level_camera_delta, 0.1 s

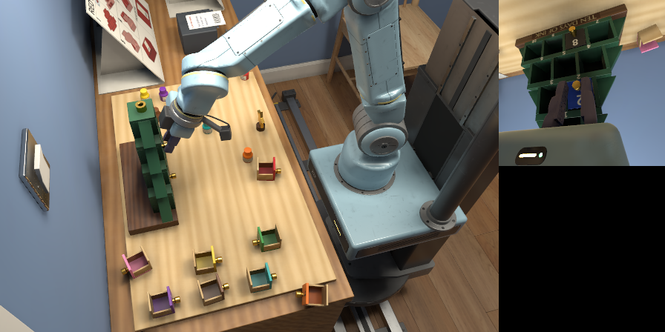R -167 703 593, -45 89 -9, 21 0 -98, 21. Camera 1678, 0 79 61, 100 0 0

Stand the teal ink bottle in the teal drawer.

R509499501500500500500
